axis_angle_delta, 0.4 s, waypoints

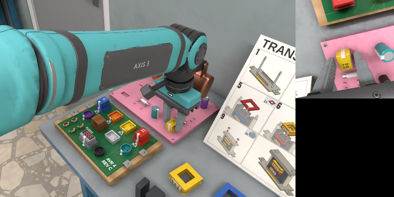R 549 60 39, 0 0 -100, 4 100 0, 33. Camera 116 -242 541, 57 52 -63, 70 -71 4

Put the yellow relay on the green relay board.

position: 0.0 0.0 -0.3
